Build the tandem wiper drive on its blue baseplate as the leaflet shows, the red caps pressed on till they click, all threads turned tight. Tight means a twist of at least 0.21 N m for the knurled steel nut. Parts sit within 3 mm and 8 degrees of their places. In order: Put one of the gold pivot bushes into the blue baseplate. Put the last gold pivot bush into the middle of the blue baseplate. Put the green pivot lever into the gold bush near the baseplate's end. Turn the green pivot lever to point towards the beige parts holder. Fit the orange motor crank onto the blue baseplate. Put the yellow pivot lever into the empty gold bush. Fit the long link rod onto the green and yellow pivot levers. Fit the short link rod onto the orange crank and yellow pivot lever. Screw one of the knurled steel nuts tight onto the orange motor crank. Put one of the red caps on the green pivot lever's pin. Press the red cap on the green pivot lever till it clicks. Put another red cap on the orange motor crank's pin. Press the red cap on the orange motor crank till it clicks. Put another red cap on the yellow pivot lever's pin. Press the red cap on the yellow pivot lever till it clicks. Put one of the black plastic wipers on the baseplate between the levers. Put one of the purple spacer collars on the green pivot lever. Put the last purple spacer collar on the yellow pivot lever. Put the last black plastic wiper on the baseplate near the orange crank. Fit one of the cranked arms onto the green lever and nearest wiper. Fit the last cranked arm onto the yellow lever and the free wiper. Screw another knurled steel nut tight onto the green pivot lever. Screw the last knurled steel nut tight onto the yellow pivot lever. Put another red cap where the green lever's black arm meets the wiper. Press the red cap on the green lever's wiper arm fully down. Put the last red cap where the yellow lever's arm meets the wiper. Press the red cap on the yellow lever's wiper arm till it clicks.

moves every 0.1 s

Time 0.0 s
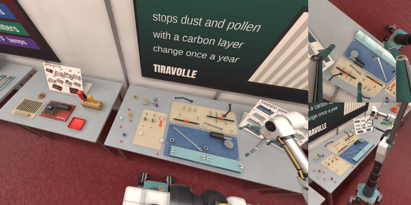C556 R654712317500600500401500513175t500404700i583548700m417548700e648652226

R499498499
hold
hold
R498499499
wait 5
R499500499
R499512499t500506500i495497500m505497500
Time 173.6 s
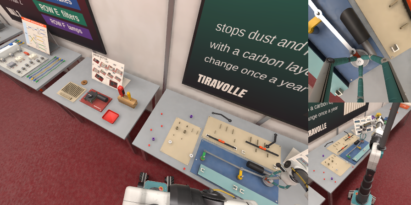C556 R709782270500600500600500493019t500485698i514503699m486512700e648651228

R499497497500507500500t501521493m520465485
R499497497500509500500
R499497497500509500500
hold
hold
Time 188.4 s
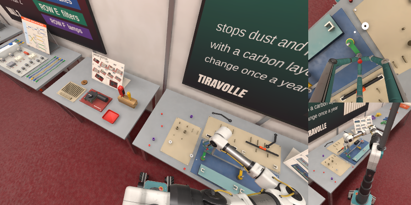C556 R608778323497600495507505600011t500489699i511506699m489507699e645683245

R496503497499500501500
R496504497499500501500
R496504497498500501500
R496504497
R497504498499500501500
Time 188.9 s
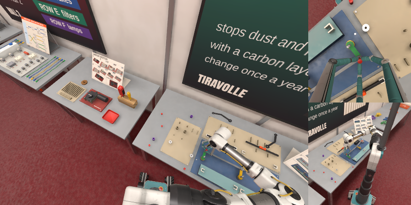C556 R606780322495600493507507599011t500489699i511506699m489507699e645685245

R498504498
R498505498
R498505499
R498505499
R499504499
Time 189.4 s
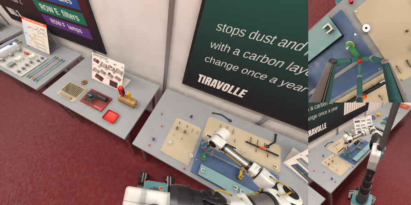C556 R606783322494600492507508599011t500489699i511506699m489507699e644686246

hold
R499500499
hold
hold
Rt500503499i496498499m505497498
Rt500500501i500500501m500500501
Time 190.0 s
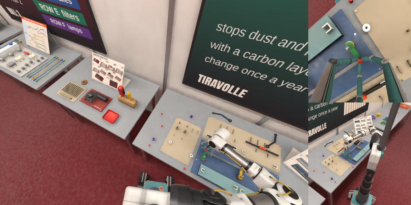C556 R606783322494600493507508599012t500489699i511507699m489507699e644686246

Rt500499500i501500500m499501500
Rt500498500i501501500m499501500
Rt500498499i502501499m498501499
Rt500497500i502502500m498501500
Rt500491500i507504500m493504500
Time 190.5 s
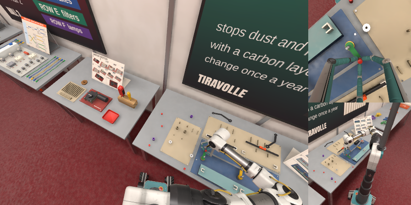C556 R606784322494600492507508599018t500486699i514508699m486508700e644686246

Rt500487500i511506500m490506500
Ri508504500m492504500
hold
hold
hold
R499494499
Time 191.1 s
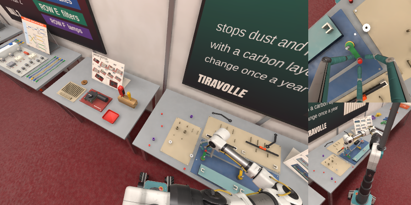C556 R606784322494600492507508599040t500474699i523513699m477513700e644686246

R499486499
R496480498501500499500
R490481496503500498500
R485486492505501497500
R481492490506501496500
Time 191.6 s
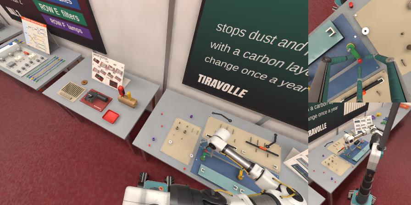C557 R603778321497600496507504600040t500474699i523513699m477513700e645683244

R482498490505501496500
R487503492503500497500
R493506494
R496508496t500499500
R497509496
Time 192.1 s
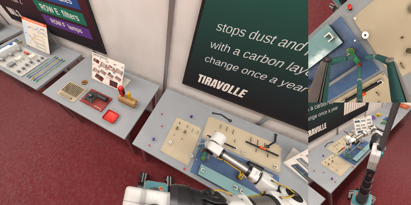C556 R600779319500600500508500600038t500476699i523513699m477513699e645684242

R498510497t500497501
R498511497
R498512496t500494502m499501501
R498512496t500493502
R497512495t500492502m498502502
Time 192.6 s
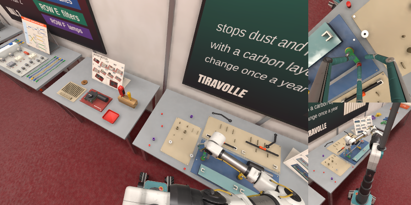C556 R601781320501600501508499600036t500478699i523513699m478511697e645685243

R497509494t500490502m497503503
R497505494t500489502m497504504
R497501495t500488502
R498496495t500487502m496505504
R498493496m496505504
